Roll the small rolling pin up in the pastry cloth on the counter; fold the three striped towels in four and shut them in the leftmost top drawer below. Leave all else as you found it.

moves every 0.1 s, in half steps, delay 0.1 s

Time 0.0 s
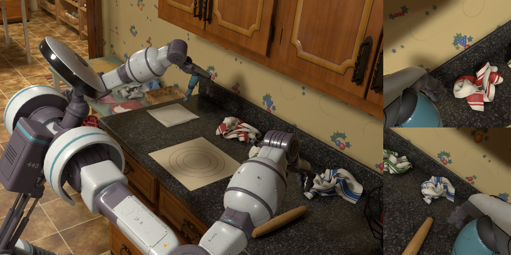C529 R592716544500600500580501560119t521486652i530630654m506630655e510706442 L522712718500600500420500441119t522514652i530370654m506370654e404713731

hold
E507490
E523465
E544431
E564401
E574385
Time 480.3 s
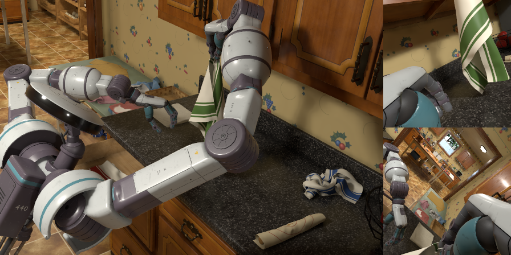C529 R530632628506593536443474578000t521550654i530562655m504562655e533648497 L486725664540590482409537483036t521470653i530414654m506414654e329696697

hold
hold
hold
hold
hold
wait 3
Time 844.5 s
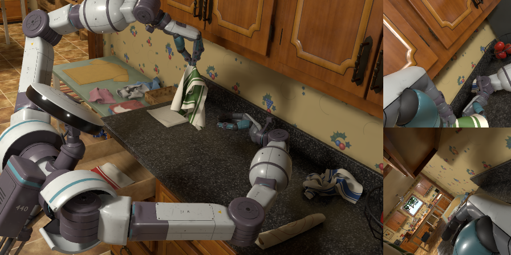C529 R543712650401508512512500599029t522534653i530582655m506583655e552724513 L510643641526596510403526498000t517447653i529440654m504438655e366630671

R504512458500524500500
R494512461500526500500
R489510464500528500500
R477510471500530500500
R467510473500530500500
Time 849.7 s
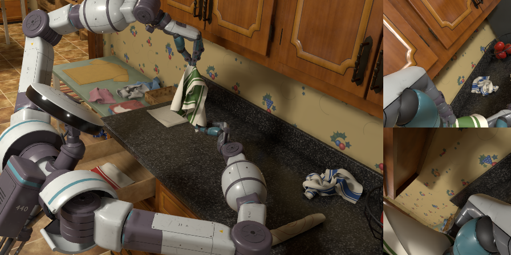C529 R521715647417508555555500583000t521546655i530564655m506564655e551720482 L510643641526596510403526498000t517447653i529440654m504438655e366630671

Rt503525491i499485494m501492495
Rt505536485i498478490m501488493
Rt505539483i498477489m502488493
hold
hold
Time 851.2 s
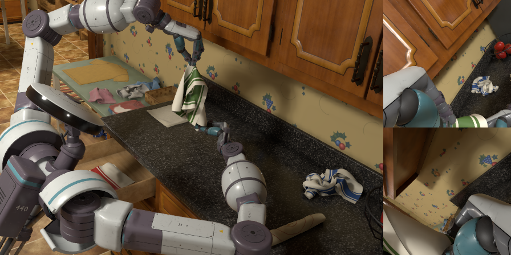C529 R521715647417508555555500583000t522549654i531561655m508563655e551720482 L510643641526596510403526498000t517447653i529440654m504438655e366630671

hold
hold
hold
hold
hold
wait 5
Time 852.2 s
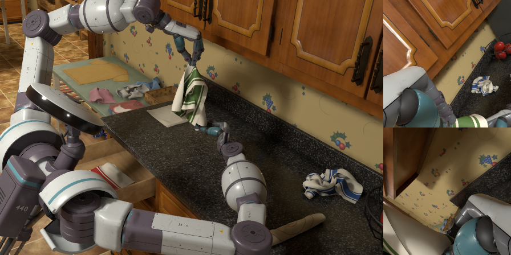C529 R521715647417508555555500583000t522549654i531561655m508564655e551720482 L510643641526596510403526498000t517447653i529440654m504438655e366630671

hold
hold
hold
hold
hold
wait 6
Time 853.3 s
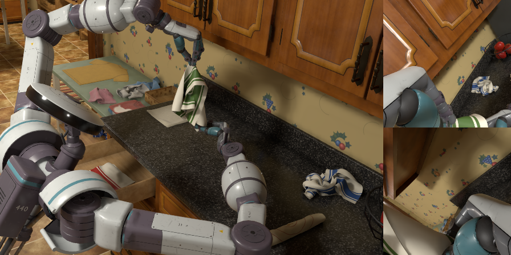C529 R521715647417508555555500583000t522549654i531561655m508564655e551720482 L510643641526596510403526498000t517447653i529440654m504438655e366630671

hold
hold
hold
R501498498 L499500502
R506490485498502493500 L494502508494500501500
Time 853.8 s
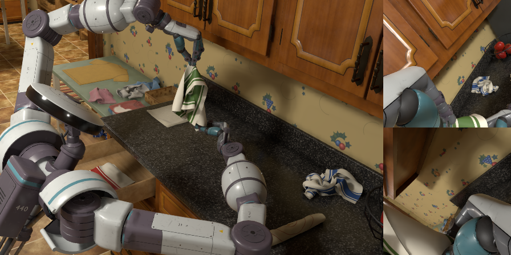C529 R521715647417508555555500583000t522549654i531562655m508564655e551720482 L510643641526596510403526498000t517447653i529440654m504438655e366630671

R513478470495504486500 L486502515492500501500
R517468460493506482500 L480504520489498502500
R517464457491506481500e488434452 L477504521489498502500
R519460457491506478500 L478506523489498502500
R521460455491506476500 L478506526488498503500
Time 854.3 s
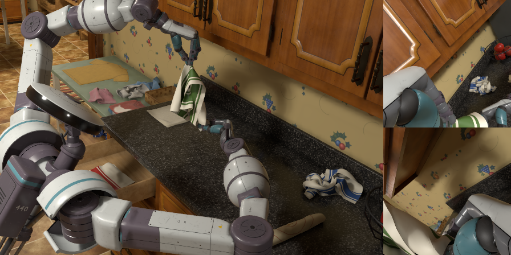C529 R525710640420519558558498581000t522549654i531562655m508564655e550708473 L506644645525597503403525495000t517447653i529440654m504438655e364633674

R519454454489506474500 L477508528488498503500
R516450455487506473500 L475510527485498504500
R513446460487506470500 L477510525485498504500
R510444463487508470500 L478510523483498503500
R509442464487510470500 L478512523484498501500
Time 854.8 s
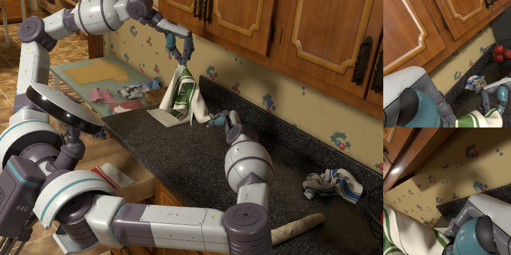C529 R530700630429538559561492579000t522549654i531562655m508564655e544687462 L501646650523597493403522491000t517447653i529440654m504438655e359639679

R507440468485510469500 L477514521484498501500
R503438470484510468500 L477514521486498499500
R503436470484510468500 L477514521486498499500
R501436471485510469500 L479514519484498498500
R502436474484510471500 L480516517483498500500
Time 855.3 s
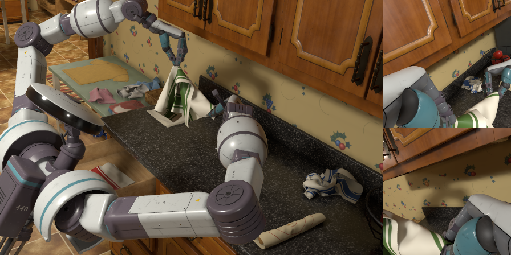C529 R532686621447562559565485575000t522549654i531562655m508564655e533665454 L495649655523595480403520486000t517447653i529440654m504438656e353647683

R499438477484510471500 L481516516484498501500
R500440480486510472500 L482516514486498499500
R497442483487510473500e467450501 L484516511486500499500
R495444486487510473500 L484516511488500499500
R494446491488508476500 L487514510488498499500
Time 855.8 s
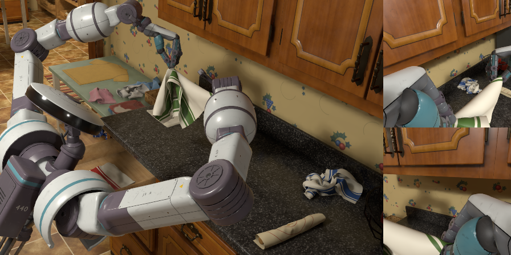C529 R534670614472580553567476571000t522549654i531562655m508564655e523650452 L490653659524591466403519482000t517447653i529440654m503438656e347654687

R493450492488506479500 L488514509488498499500
R494454495491506481500 L490514507490498500500
R495460496493506482500 L491512506492500501500
R497476498496504489500 L496506502494500501500
hold
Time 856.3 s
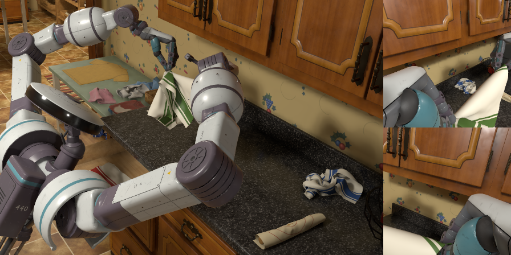C529 R533658612491588547566470569000t521549654i531562655m508564655e516640454 L487657661525587458404517479000t517447653i529440654m503438656e343659689

R501502498498500499500 L501500498
hold
R500500500
hold
hold
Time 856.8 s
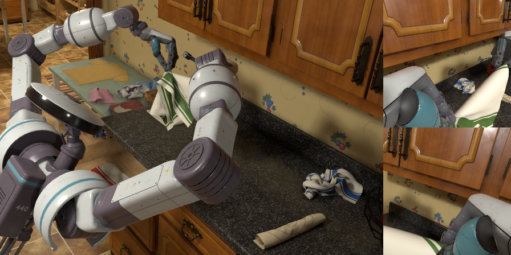C529 R533657611493588546566469569000t521549654i531562655m508564655e515638454 L487657660525587457404517479000t517447653i529440654m503438656e343660689

hold
hold
hold
hold
hold
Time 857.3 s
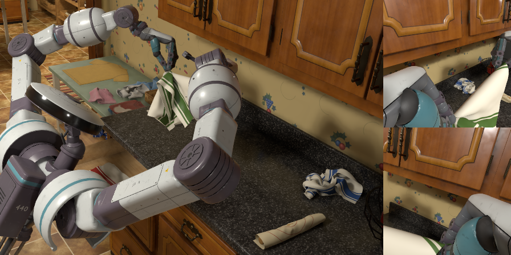C529 R533657611493588546566469569000t522549654i531562655m508564655e515638454 L487657660525587457404517479000t517447653i529440654m503438656e343660689

hold
hold
hold
hold
hold
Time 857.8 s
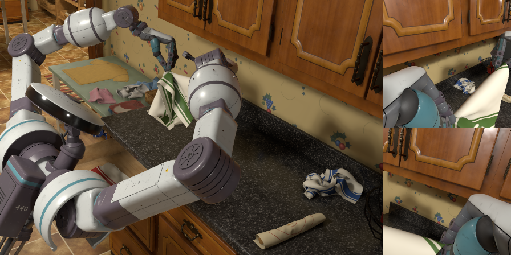C529 R533657611493588546566469569000t522549654i531562655m508564655e515638454 L487657660525587457404517479000t517447653i529440654m503438656e343660689

hold
hold
hold
hold
hold
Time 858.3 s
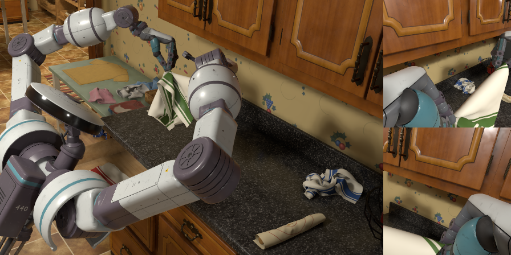C529 R533657611493588546566469569000t522549654i531562655m508564655e515638454 L487657660525587457404517479000t517447653i529440654m503438656e343660689

hold
hold
hold
hold
hold
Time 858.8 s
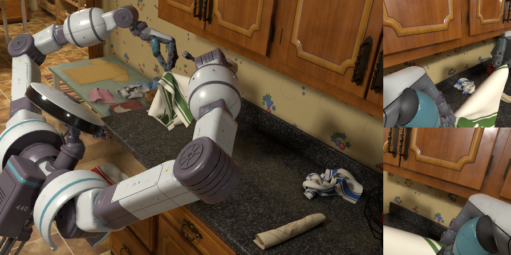C529 R533657611493588546566469569000t522549654i531562655m508564655e515638454 L487657660525587457404517479000t517447653i529440654m503438656e343660689

hold
hold
hold
hold
hold
